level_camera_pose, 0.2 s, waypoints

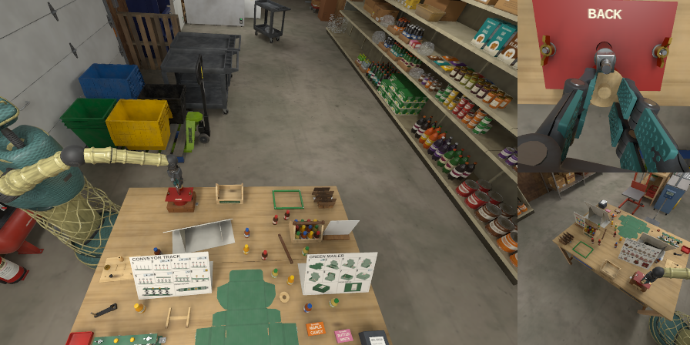R -509 1302 1013, 0 100 0, -98 0 22, 26. Base. Camera 1518, 4 75 66, 100 -6 0
R373825503500600500402500522026 B500500500

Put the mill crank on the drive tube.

R372814500499600500403500523026
